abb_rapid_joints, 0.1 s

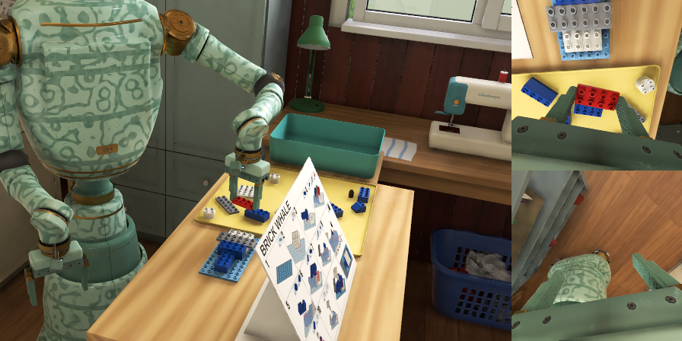R joints 3 -1 -6 95 36 -114 43, 358 -203 713, 0 0 -100, 0 -100 0, 110. L joints 49 52 -60 108 97 -109 17, 420 273 881, 0 0 -100, -92 -40 0, 63. Torso joints 368. Base. Camera 1485 -445 1579, -74 52 -43, 55 84 7
T_ROB_R: MoveAbsJ [3.0,-1.2,-5.7,95.5,36.0,-113.9,43.1], vmax, fine, tool0;
T_ROB_R: g_MoveTo 110.0;
T_ROB_L: MoveAbsJ [48.9,52.3,-60.0,108.4,96.9,-108.9,17.1], vmax, fine, tool0;
T_ROB_L: g_MoveTo 62.7;
Set_torso [368.3];
Set_base [0.0,0.0,0.0];

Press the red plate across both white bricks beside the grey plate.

T_ROB_R: MoveAbsJ [2.9,-1.3,-5.7,95.5,36.0,-113.9,43.1], vmax, fine, tool0;
T_ROB_L: MoveAbsJ [52.8,42.7,-61.6,97.4,95.3,-109.9,26.0], vmax, fine, tool0;
T_ROB_L: g_MoveTo 52.6;
